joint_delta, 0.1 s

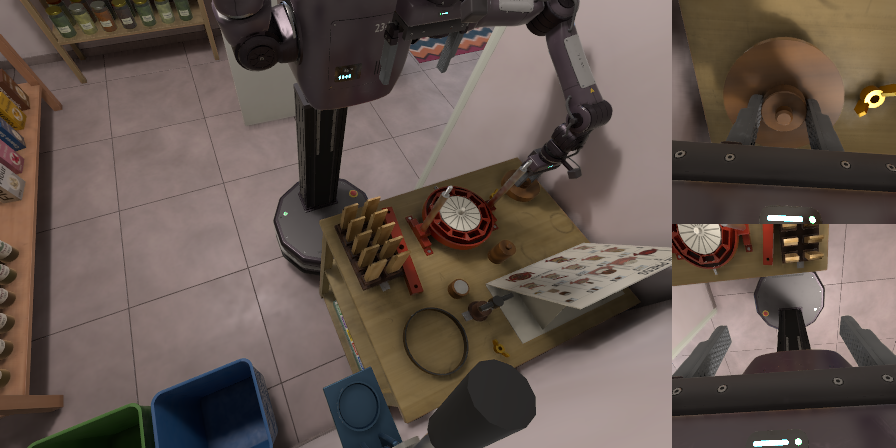R joints 168 11 -110 104 -63 73 -172, 308 17 1272, 0 0 -100, 0 -100 0, 110. L joints 96 81 -125 81 -61 6 90, 390 555 809, 0 -1 -100, -3 -100 1, 42. Torso joints 734. Base. Camera 724 -324 1618, -43 23 -87, 37 93 6

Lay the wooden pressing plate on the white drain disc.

R500502499501500499499500 L530483530520443486523490 B500500500
